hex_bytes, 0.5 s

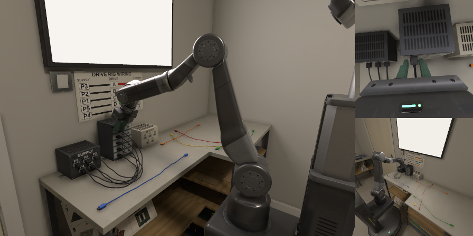R -273 290 907, -41 86 29, 58 0 82, 29. Base. Camera 459, 0 25 97, 100 -2 0

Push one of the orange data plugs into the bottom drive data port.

7E282F76A81A7FA7CEC1D800800800
